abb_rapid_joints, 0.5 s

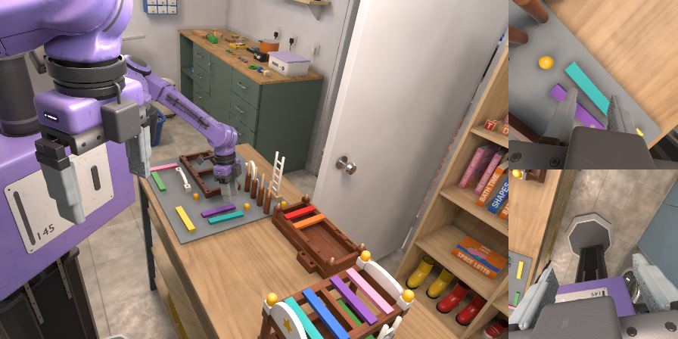R joints 154 31 74 96 98 130 -163, 348 -90 544, 0 0 -100, 0 -100 0, 94. L joints 79 139 72 136 -81 -61 14, 225 484 107, 25 -6 -97, 3 -100 7, 40. Torso joints 804. Base. Camera 624 -317 793, -32 78 -54, 90 43 10
T_ROB_R: MoveAbsJ [153.6,31.0,74.0,96.5,98.2,130.1,-162.6], vmax, fine, tool0;
T_ROB_R: g_MoveTo 94.0;
T_ROB_L: MoveAbsJ [78.8,139.0,71.9,135.6,-81.0,-61.1,14.0], vmax, fine, tool0;
T_ROB_L: g_MoveTo 39.8;
Set_torso [804.1];
Set_base [0.0,0.0,0.0];

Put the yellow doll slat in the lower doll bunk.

T_ROB_R: MoveAbsJ [153.5,31.0,74.1,96.6,98.2,129.9,-162.4], vmax, fine, tool0;
T_ROB_L: MoveAbsJ [51.6,148.7,63.9,138.8,-62.7,-26.5,-54.9], vmax, fine, tool0;
